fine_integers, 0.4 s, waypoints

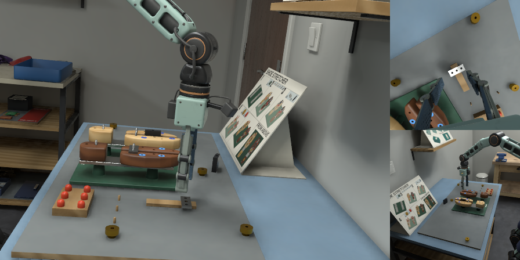R 626 -218 879, -1 1 -100, -19 -98 0, 69. Base. Camera 544 -1156 1229, 10 96 -25, 99 -7 10
62631,-21798,87903,-31218,3054,134,6883,0,0,0

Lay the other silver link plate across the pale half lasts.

63372,-22654,86303,-31409,-118,108,6873,0,-18,0
